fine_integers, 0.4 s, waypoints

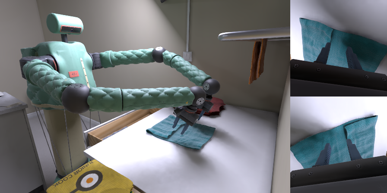R 896 -23 876, -39 7 -92, -90 16 40, 43. L 933 179 876, -39 7 -92, 90 -16 -40, 42. Base. Camera 1134 -758 1285, -48 83 -29, 87 49 -4
89623,-2283,87560,18273,-21797,-4496,4250,93340,17909,87551,-21534,-18030,3765,4214,0,0,0

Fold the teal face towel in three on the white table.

97249,-3735,86097,19874,-23697,-797,4251,100879,16403,86052,-23678,-19822,755,4307,4,-3,-2
